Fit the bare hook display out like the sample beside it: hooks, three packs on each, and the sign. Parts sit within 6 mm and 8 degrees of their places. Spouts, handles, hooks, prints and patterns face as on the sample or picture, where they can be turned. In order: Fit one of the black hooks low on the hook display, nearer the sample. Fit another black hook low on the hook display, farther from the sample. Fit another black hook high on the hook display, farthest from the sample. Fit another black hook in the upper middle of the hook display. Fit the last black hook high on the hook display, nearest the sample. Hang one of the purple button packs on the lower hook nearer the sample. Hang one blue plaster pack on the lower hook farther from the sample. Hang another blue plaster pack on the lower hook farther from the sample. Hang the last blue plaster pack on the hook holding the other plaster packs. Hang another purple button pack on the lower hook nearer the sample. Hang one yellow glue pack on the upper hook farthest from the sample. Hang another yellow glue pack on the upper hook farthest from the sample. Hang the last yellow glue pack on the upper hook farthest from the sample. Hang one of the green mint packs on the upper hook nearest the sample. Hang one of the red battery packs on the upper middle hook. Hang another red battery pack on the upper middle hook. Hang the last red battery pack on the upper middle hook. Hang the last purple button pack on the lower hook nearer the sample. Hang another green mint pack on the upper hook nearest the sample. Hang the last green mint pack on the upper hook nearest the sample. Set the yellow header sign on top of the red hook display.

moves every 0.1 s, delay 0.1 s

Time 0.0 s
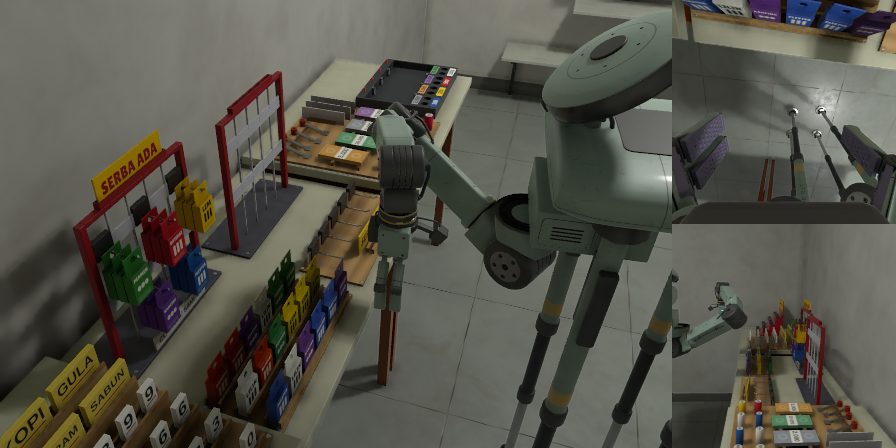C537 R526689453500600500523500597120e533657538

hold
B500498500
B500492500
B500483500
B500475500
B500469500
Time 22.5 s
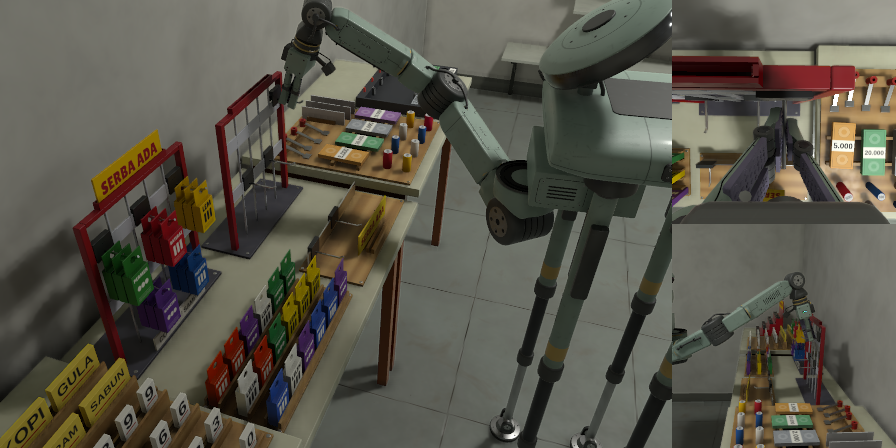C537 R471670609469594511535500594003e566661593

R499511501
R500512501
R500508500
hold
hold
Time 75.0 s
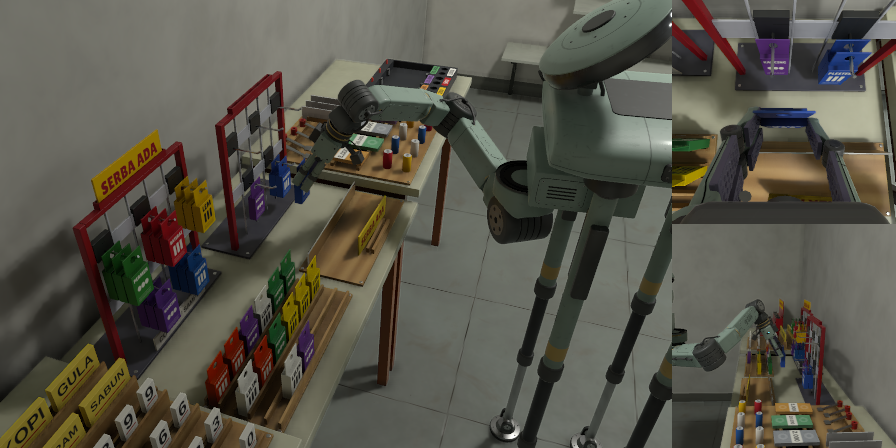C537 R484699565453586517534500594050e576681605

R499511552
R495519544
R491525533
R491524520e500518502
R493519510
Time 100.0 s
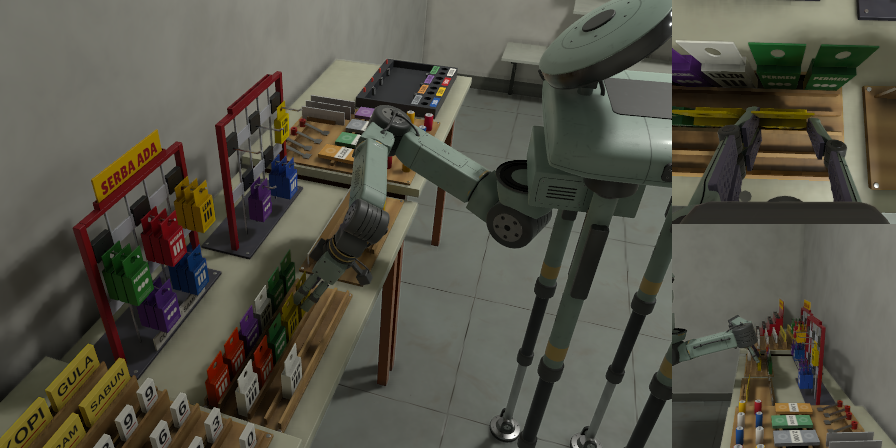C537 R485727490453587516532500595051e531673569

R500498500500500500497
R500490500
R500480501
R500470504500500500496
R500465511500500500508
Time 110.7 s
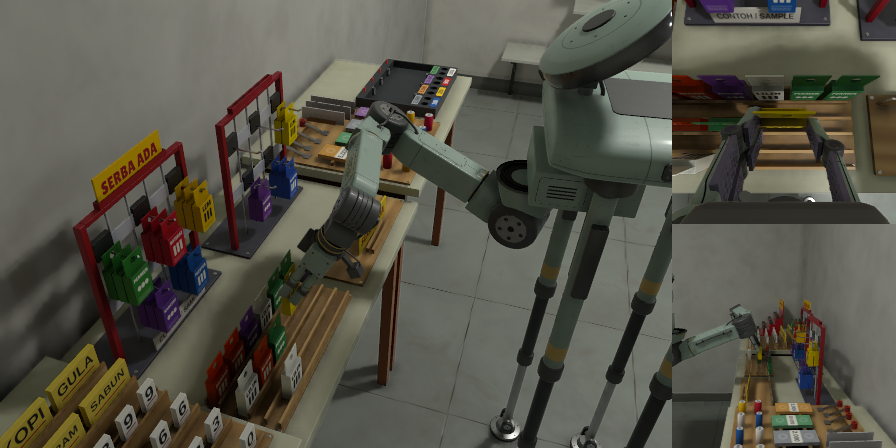C537 R481710484453587517535500594050e530664562

R506483552e528503543
R506485552e530504541
R506486551
R506486552
R506486552
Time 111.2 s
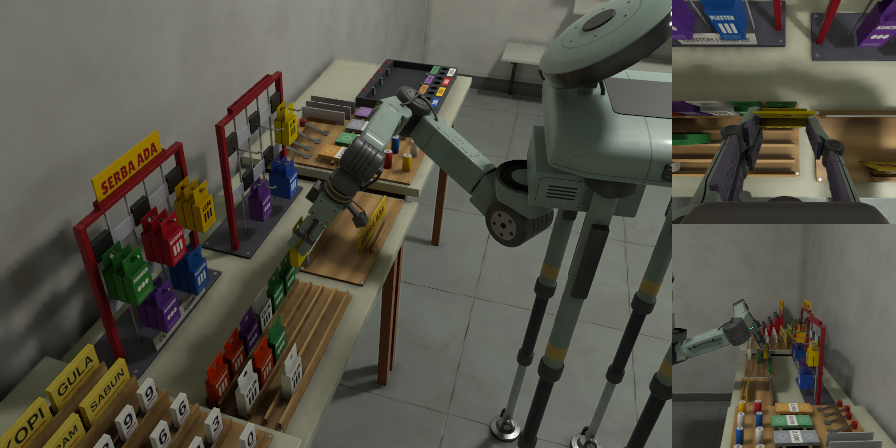C537 R484701513453587517535500594050e547666584

R506486552
R506485552
R507485553e535512524
R507485553e536512522
R506486551e542499517
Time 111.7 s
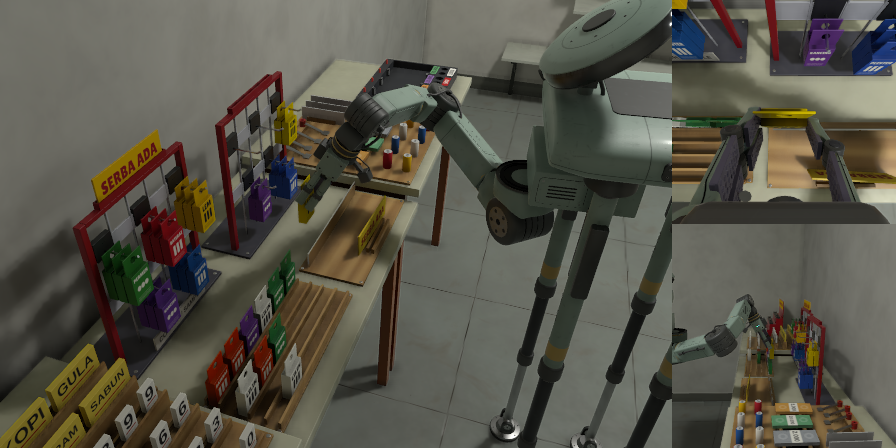C537 R488693542453587517535501594050e567672599

R506485550e541495513
R507484552
R506486552
R506486552
R506485552
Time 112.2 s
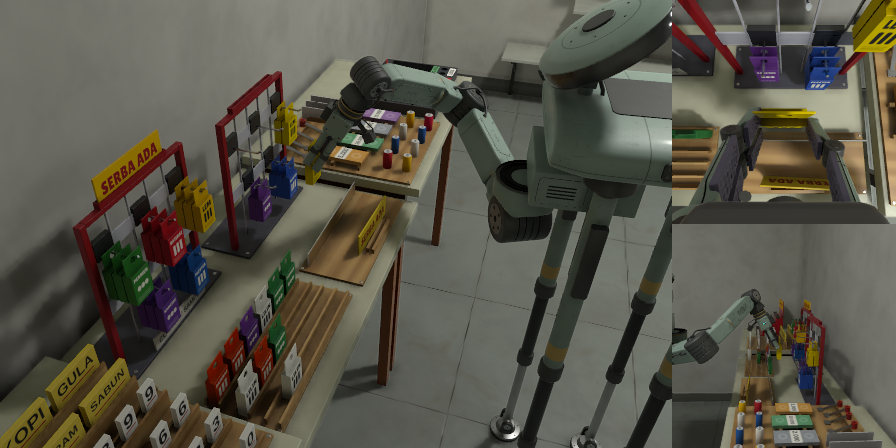C537 R491686567453587517535500594050e583673604

R505485553
R503487553
R496490550
R487495544
R483500533501500500500
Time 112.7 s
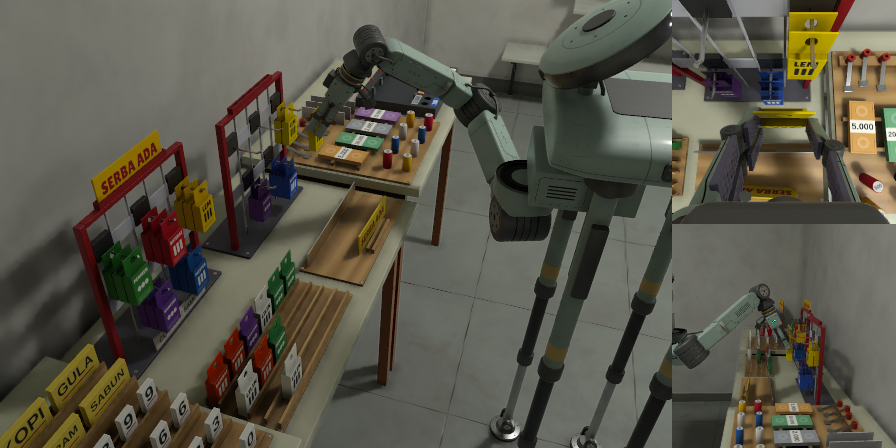C537 R490679598453587517535501594050e591676607

R483502521
R487502510
R494501503
hold
hold
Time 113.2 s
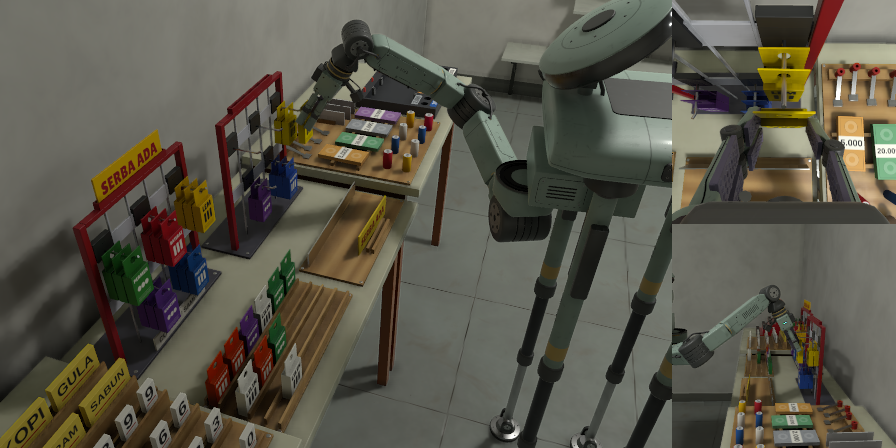C537 R485680604453587518535500594050e588676606

R493503502
R486507505
R486509505
R490508503
R495504501
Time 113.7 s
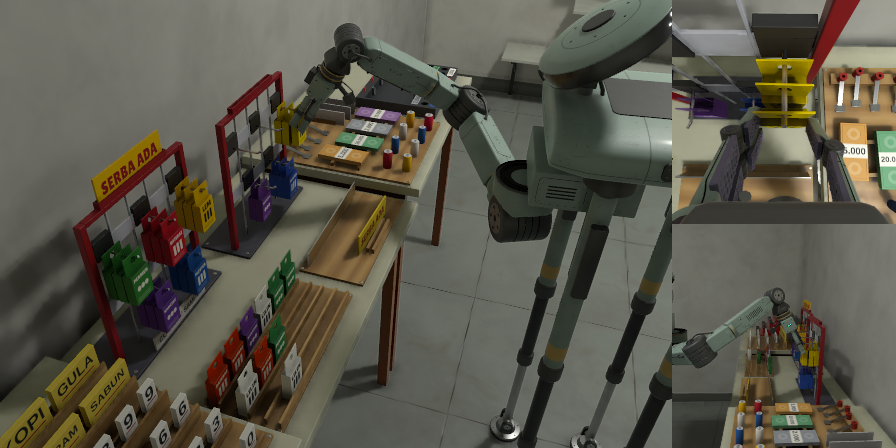C537 R480683606453587517535500594050e584677606

hold
hold
R500500500500499500510
hold
hold
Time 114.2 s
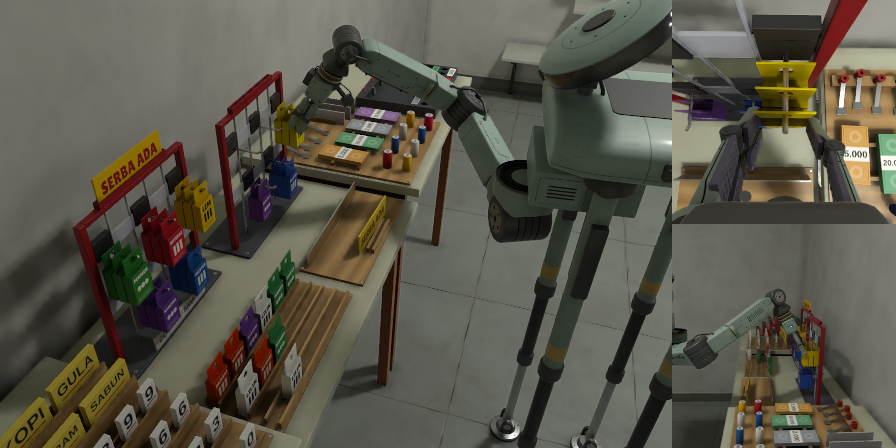C537 R479683606453587517534500594054e584677606

hold
R502499500
R514496495
R526492488e516501503
R527493475
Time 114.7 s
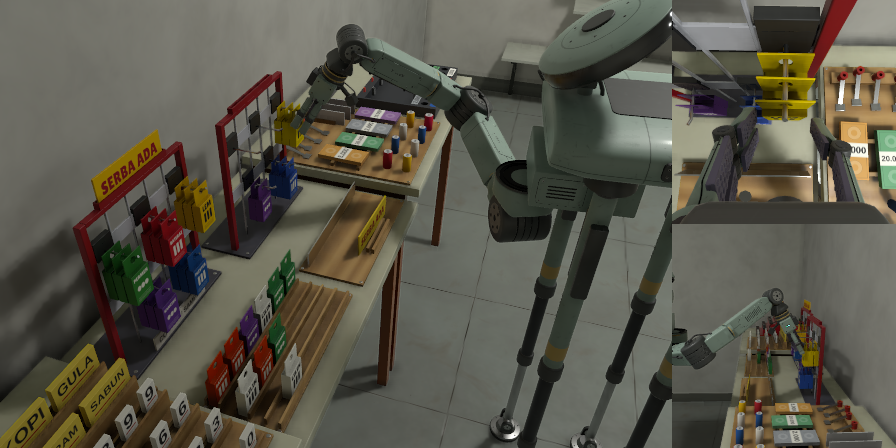C537 R485681603453587517534500594061e588678607

R522498462
R510504454
R501508449
R495510447499499500500
R494510448499497500500
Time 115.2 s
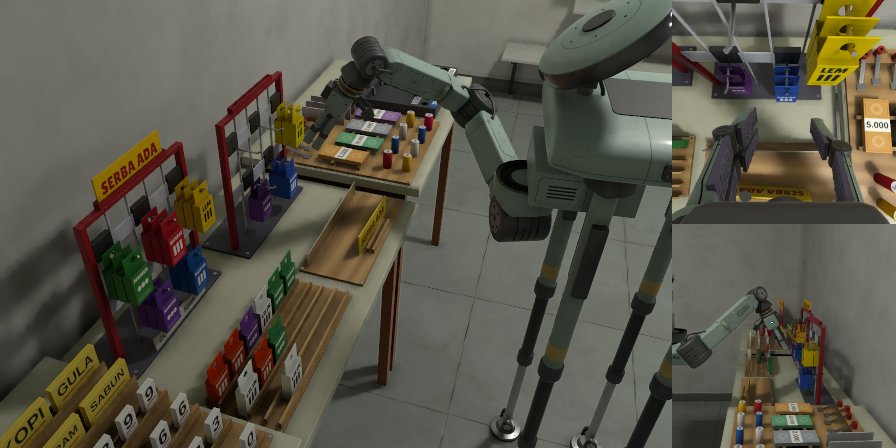C537 R490683581453586518534500594061e590676606

R494510449499496499500
R494510449500496499500
R494509448500496500500
R495509449499496500500e473496491
R495510448499495500500
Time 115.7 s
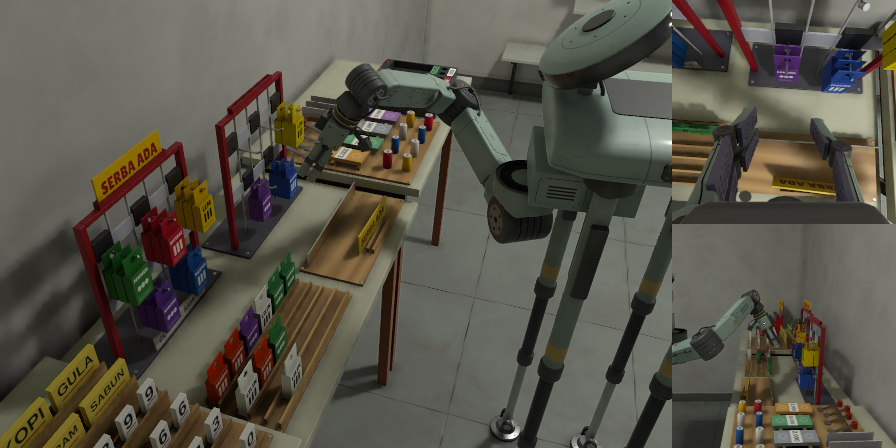C537 R487689550452587514527500596061e574671601

R494510450500495500500
R495509450499496500500
R495510448499496500500
R494510448500496500500
R494510449500496500500
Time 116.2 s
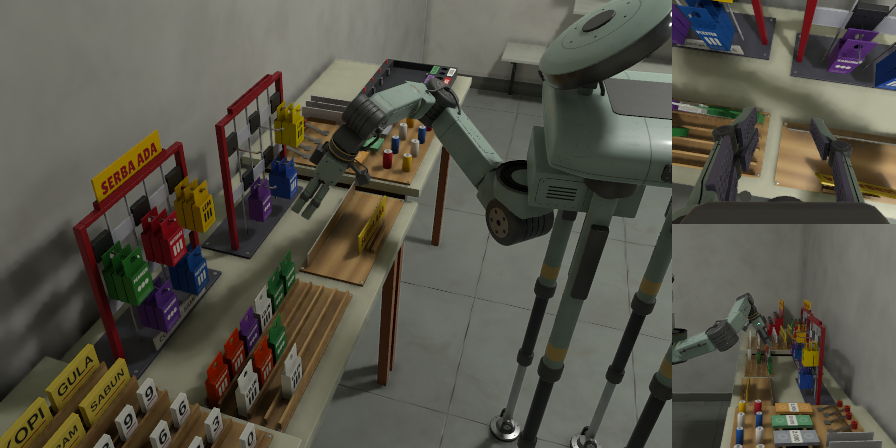C537 R484694522451587510520499598061e558665591

R495509450499496500500
R495509449499496500500
R494509449500496500500e462505470
R494510449500496501500e459514468
R495511450499496500500e466508466
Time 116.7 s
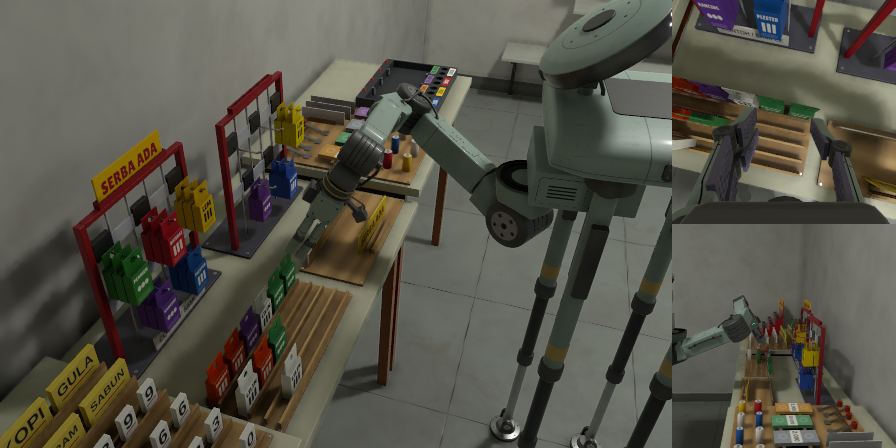C537 R482699496451587507513500599061e543663578

R495510449499496500500e472501463
R495509449500496501500
R494511449500496501500
R494514454
R495517462
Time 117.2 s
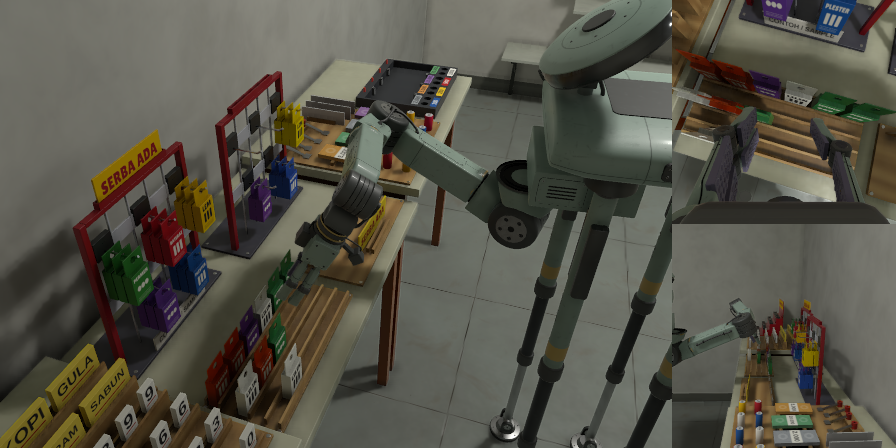C537 R479705469450587504507500600061e527664557

R495517477
R496516490
R498510497
hold
R500500500
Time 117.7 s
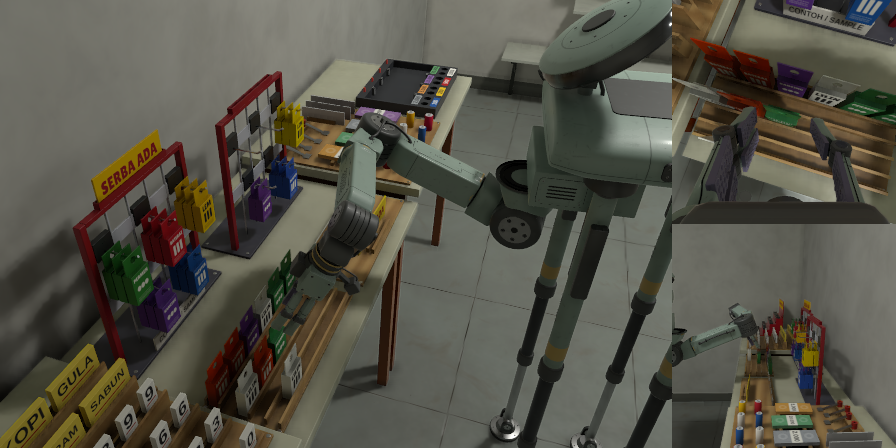C537 R477712460450586503507500600061e522666547

hold
R500502501
R499511500
R497520500
R494522502
R493518503500501500500
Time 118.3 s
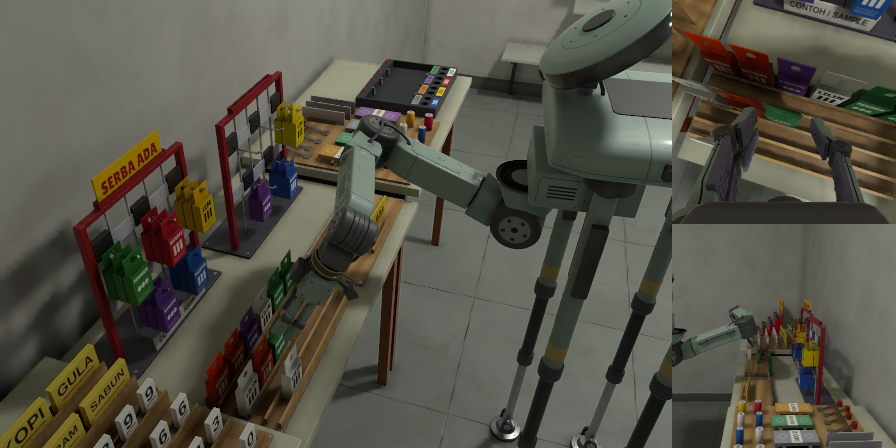C537 R476717460450586503507500600061e521668547

R497511502500508500500e495508494
R502505500500515500500e495501486
R504503499500518500500e495498481
R503504498500518500500e495498480
R500510499500512500500
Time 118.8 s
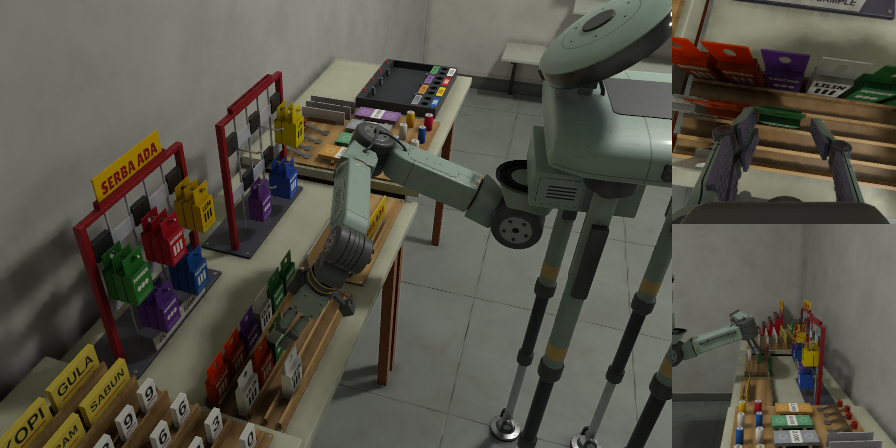C537 R475723460451586513525500597061e519671542

R497515500
R497512501
hold
R500500500
R500500500500500500489
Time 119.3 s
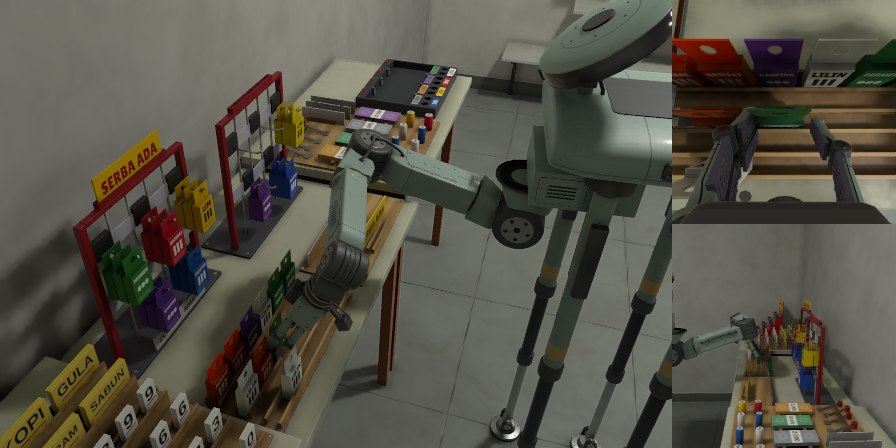C537 R475728460453586518535500594061e518672539

hold
hold
hold
R500498500500500500497
R500490500
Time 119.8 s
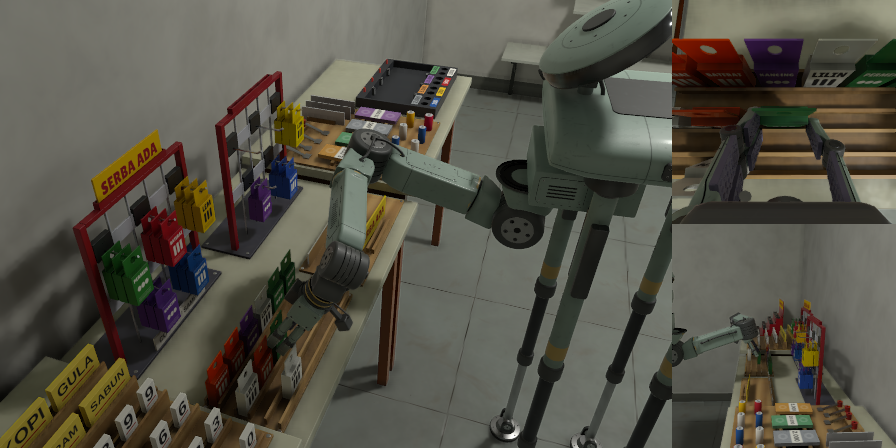C537 R475728460453586518535500594051e518672539

R500480501
R500469504500500500496
R500462510500500500508
R500464525
R500470539
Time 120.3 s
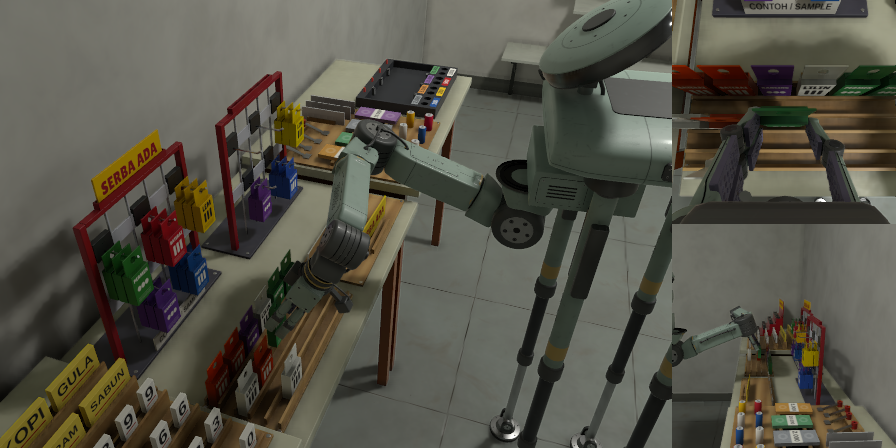C537 R475713464453586517535500594050e522664544

R500476547e518495541
R500478550
R500480549500500499500
R500479549
R500479549
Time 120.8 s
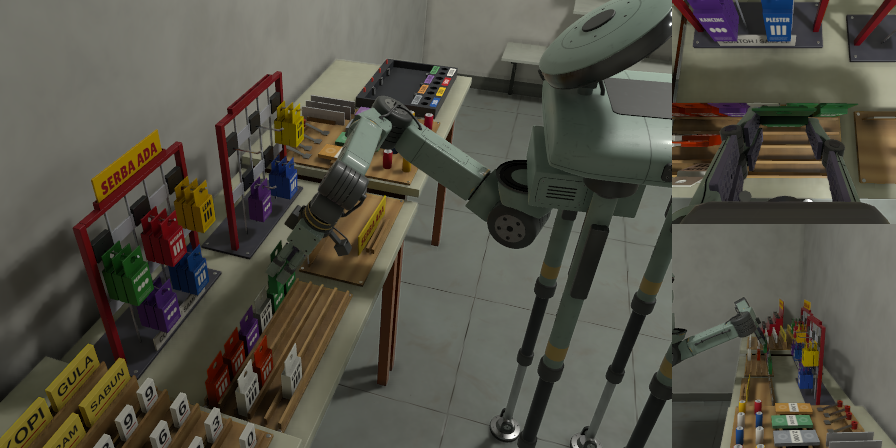C537 R475700490453587517535501594050e533662566

R500479550
R500479550
R500479550e525504528
R500479549
R499479550
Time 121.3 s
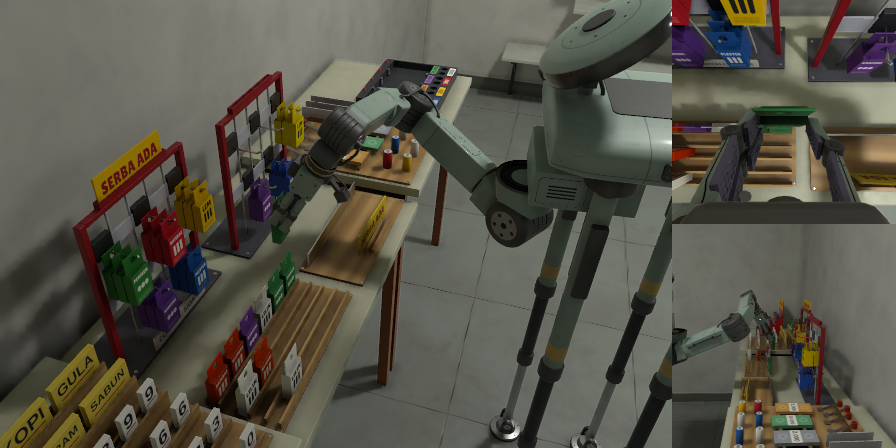C537 R475689517453587517535501594050e548663583

R497481549
R493483548
R487489543
R481494536501500501500
R481499526
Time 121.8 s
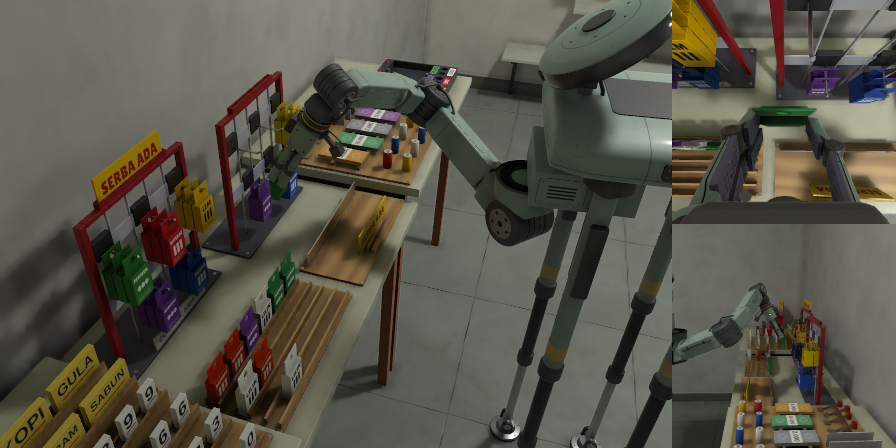C537 R470680542454587517535501594050e557665590

R484502516
R491502507
hold
hold
hold
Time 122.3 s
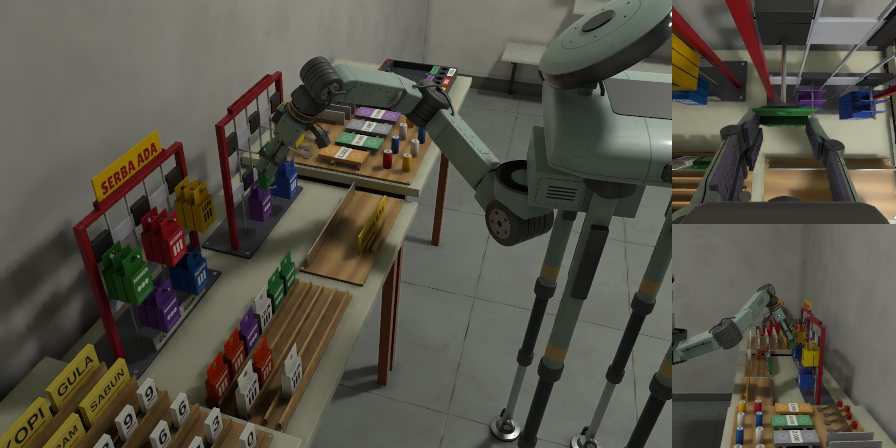C537 R465680548453587517535500594050e556666590

R491504502
R481507506
R472507510e485507493
R469504512
R474502510
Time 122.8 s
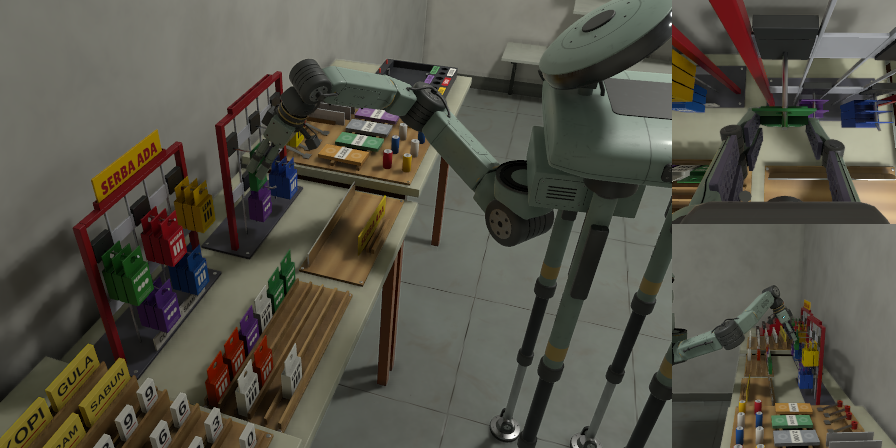C537 R456683551453587517535500594050e550668587

R482502506
R491501503
hold
hold
hold
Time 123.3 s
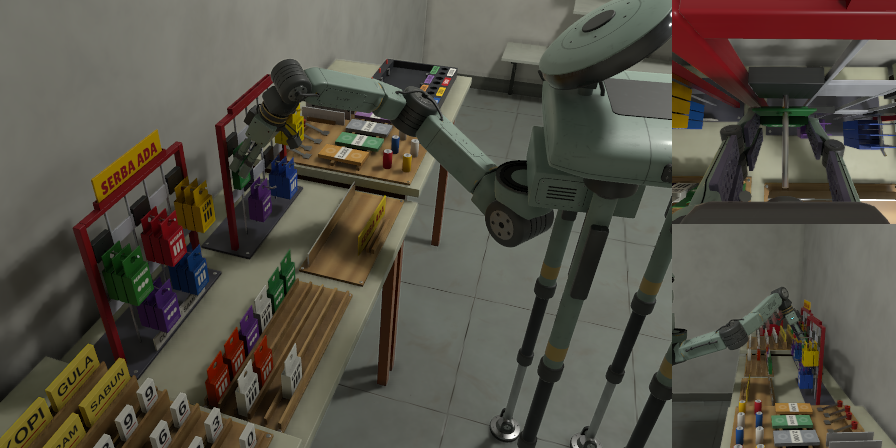C537 R449684554453586517535500594050e548668586

R500500500500500500510
hold
hold
hold
R502499499
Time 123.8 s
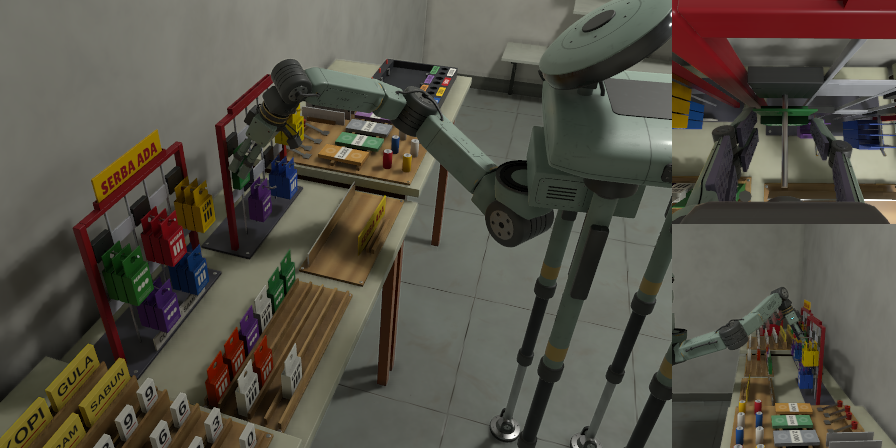C537 R449684554453586517535500594061e548668586

R514495495
R526492488
R529494476
R526499465
R518505456500499499500
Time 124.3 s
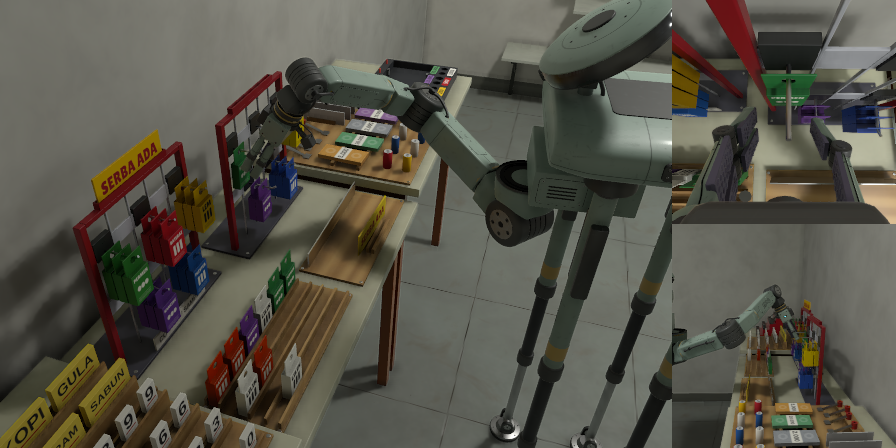C537 R460681546452586517535500594061e552666588

R510510451499498499500e483499487
R506513449500496499500e480500484
R505513449500495499500e480500482
R505512449500495500500
R505513449499495500500
